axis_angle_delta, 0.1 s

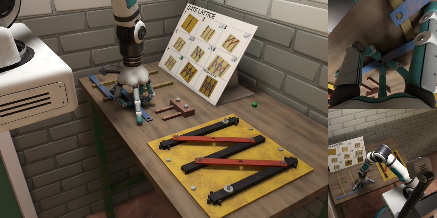R 451 242 2, 0 2 -100, 100 -7 0, 19, tips 0 -18 133, 110 -36 132, 10 14 133, -10 14 133, -113 -37 129. Base. Camera 40 -538 512, 48 71 -52, 83 -56 0

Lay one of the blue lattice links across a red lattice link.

position: 0.0 0.0 0.0; gripper: 0.1; thumb: 0.0 1.2 -0.8; index: -0.4 0.2 0.4; middle: -0.5 -0.8 -0.7; ring: 0.6 -0.9 -0.7; little: 0.6 0.2 0.5
